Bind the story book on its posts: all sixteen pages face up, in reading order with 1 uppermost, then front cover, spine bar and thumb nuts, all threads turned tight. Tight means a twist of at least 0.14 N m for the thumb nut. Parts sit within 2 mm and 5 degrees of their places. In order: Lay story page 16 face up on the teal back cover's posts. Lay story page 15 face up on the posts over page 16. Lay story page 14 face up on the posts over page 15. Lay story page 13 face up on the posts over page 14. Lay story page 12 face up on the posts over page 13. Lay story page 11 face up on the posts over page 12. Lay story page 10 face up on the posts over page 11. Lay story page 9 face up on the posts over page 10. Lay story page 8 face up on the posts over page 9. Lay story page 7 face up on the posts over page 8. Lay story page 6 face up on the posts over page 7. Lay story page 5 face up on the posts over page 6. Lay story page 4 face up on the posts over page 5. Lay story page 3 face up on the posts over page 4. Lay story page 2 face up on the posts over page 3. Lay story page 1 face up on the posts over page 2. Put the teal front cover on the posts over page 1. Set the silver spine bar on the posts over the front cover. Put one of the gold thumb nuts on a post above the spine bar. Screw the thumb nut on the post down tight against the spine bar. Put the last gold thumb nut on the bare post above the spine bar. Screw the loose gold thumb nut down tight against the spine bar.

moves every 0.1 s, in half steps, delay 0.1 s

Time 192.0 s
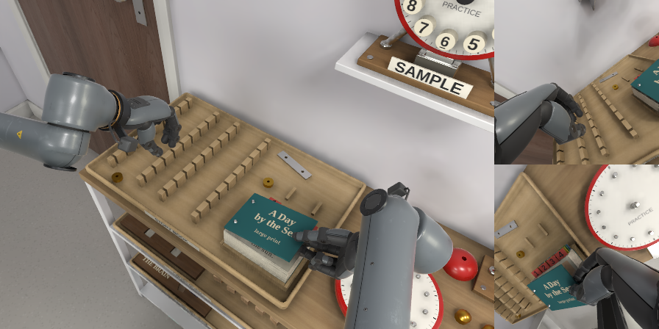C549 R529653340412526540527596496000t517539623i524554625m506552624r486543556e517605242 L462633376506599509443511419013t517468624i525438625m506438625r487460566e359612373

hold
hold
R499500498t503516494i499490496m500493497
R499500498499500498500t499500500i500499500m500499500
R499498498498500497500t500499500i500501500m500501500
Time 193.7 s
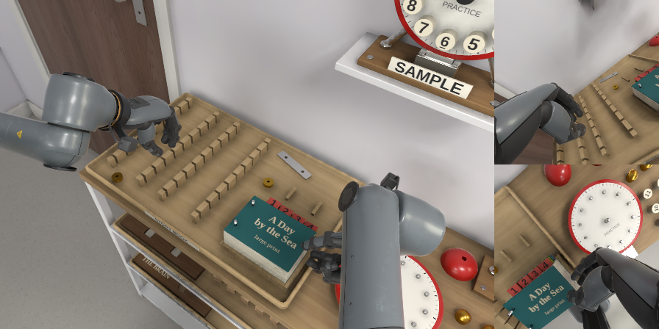C549 R535655334422552534548585480023t517527623i525567625m506567624r487540566e520600240 L462633376506599508443511419013t517468624i525438625m506438625r487460566e359612373

R528466440
R525456428
R518452423
R514454431
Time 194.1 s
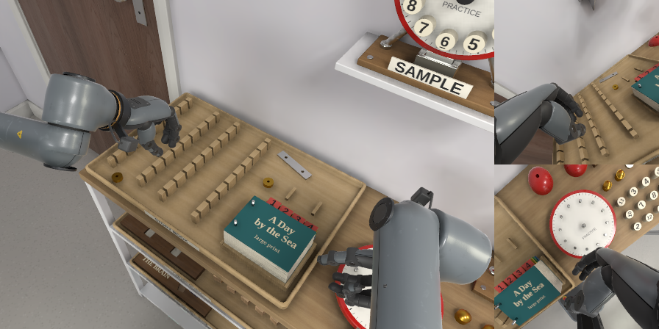C549 R541647320422552535548585480044t517517623i526578625m506577624r487540566e521595230 L462633376506599508443510419013t517468624i525438625m506438625r487460566e359612373

R512462442
R508472457
R506482471
R504490485
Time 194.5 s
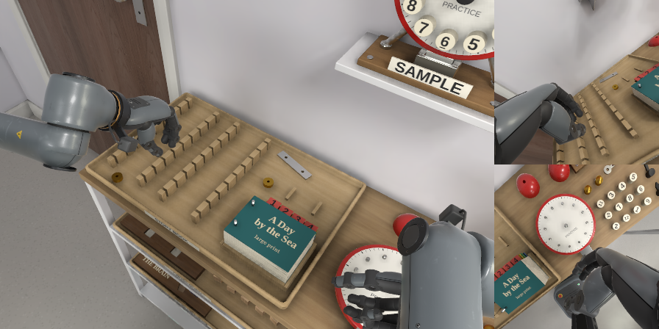C549 R543639308422552535548585480045t517516623i526578625m506578624r487540566e520589218 L462633376506599508443511419013t517468624i525438625m506438625r487460566e359612373

hold
hold
hold
hold
B501500500
